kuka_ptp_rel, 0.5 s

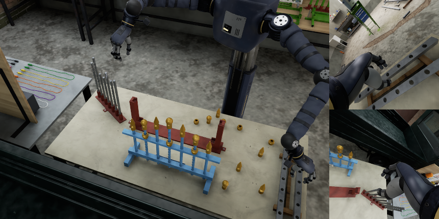R joints 96 46 -79 84 -110 76 -141, 660 -261 492, 0 0 -100, 100 0 0, 40, tips 15 20 125, 24 74 126, 6 74 125, -10 40 66, -21 39 59. L joints 61 66 -102 68 55 -68 127, 428 640 105, 0 0 -100, 26 -97 0, 40, tips 15 -19 125, 24 -74 126, 6 -75 125, -10 -40 66, -22 -39 59. Torso joints 852. Base. Camera 1343 652 1252, -51 -48 -71, -68 73 -1

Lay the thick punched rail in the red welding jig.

R: PTP_REL {A1 0.19, A2 0.00, A3 0.07, A4 0.04, A5 0.09, A6 0.21, A7 -0.02}
R: GRIP(40.2)
L: PTP_REL {A1 -2.21, A2 -2.68, A3 -3.64, A4 -5.51, A5 4.09, A6 3.73, A7 3.61}
L: GRIP(40.0)
SET_torso({t1 -1.7})
